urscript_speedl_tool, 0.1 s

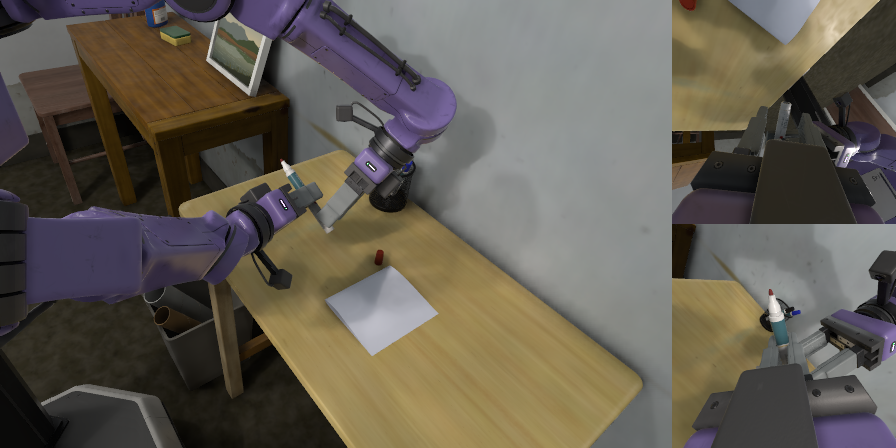R -13 452 586, 56 18 81, 58 -78 -22, 14. L 27 464 560, -58 79 -19, -31 -42 -85, 46. Camera 618, 5 66 75, 100 -7 0

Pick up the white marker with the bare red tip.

speedl(in_tool([0.006, -0.044, 0.020, 0.04, 0.05, 0.58]), a=5) # right
rq_move(254) # right
speedl(in_tool([0.070, -0.071, -0.007, 0.30, 0.46, -0.19]), a=5) # left
rq_move(130) # left
